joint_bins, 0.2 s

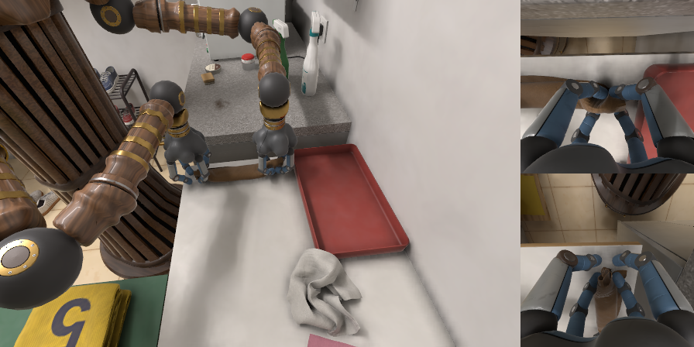R joints 32 73 -98 133 72 -96 33, 422 -20 838, 0 0 -100, 36 93 0, 34, tips 0 -28 179, 27 0 179, 0 26 178, -27 0 179. L joints 34 80 -95 101 79 -88 -43, 666 85 837, 0 0 -100, 36 93 0, 12, tips 0 18 172, 14 2 170, 0 -14 171, -13 1 170. Torso joints 252. Base. Camera 834 -444 1419, -26 62 -74, 94 33 -5

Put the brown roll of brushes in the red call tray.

128 128 128 127 128 128 127 7 128 139 122 113 128 119 128 113 120 143 128 119 128 128 128 129 128 128 129 0 128 127 128 126 128 127 128 129 128 129 128 128 128 128 128 128
